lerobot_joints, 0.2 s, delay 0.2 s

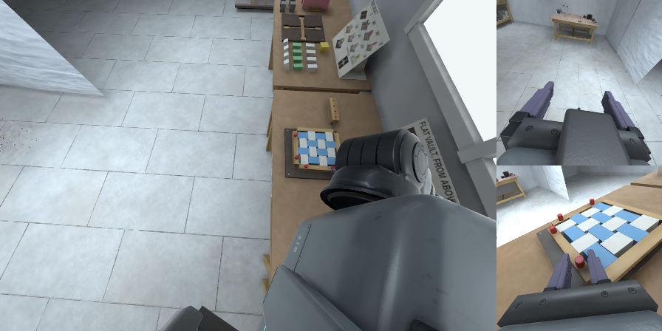R joints -55 7 61 58 -74 44 157, -73 -527 72, 90 -8 -43, -10 -100 0, 32. L joints 29 8 20 128 -12 -88 8, 566 425 578, 88 31 -35, 32 -95 -2, 94. Torso joints 527. Base. Head -62 69. Camera 186 -49 875, 17 -32 -93, -88 -47 0
{"right_j1.pos": -55.3, "right_j2.pos": 6.7, "right_j3.pos": 61.4, "right_j4.pos": 57.6, "right_j5.pos": -73.8, "right_j6.pos": 43.8, "right_j7.pos": 157.1, "right_grip.pos": 34, "left_j1.pos": 28.7, "left_j2.pos": 7.7, "left_j3.pos": 19.6, "left_j4.pos": 128.0, "left_j5.pos": -12.2, "left_j6.pos": -87.9, "left_j7.pos": 7.7, "left_grip.pos": 100, "t1.pos": 527.3, "forward.pos": 0.0, "left.pos": 0.0, "turn_left.pos": 0.0, "pan.pos": -62.0, "tilt.pos": 68.8}

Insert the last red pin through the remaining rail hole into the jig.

{"right_j1.pos": -61.3, "right_j2.pos": 0.3, "right_j3.pos": 69.8, "right_j4.pos": 70.9, "right_j5.pos": -78.1, "right_j6.pos": 41.7, "right_j7.pos": 163.3, "right_grip.pos": 64, "left_j1.pos": 28.7, "left_j2.pos": 7.7, "left_j3.pos": 19.6, "left_j4.pos": 127.9, "left_j5.pos": -12.2, "left_j6.pos": -87.9, "left_j7.pos": 7.7, "left_grip.pos": 100, "t1.pos": 527.4, "forward.pos": 0.0, "left.pos": 0.1, "turn_left.pos": 0.0, "pan.pos": -62.0, "tilt.pos": 68.8}
